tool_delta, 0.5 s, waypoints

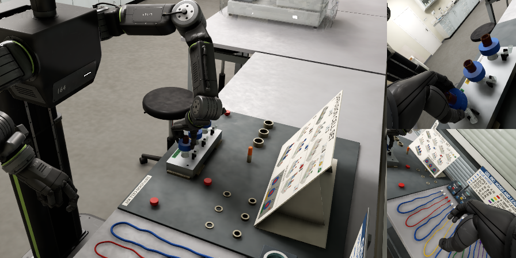R -274 577 597, 0 100 0, 99 0 -16, 42, tips 13 12 105, 20 66 105, 5 67 105, -8 33 55, -18 33 50. L -8 707 1021, 0 100 1, 71 0 -71, 41, tips 14 -11 105, 20 -64 105, 5 -65 105, -8 -35 47, -18 -35 43. Base. Camera 1602, 1 54 84, 100 -3 0

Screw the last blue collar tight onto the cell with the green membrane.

R500500500500500498501t500501500i500500500m500500500r500500499l500500500 L500500500500500500512t499508500i500491500m500492500r500501502l500502502 B500500500
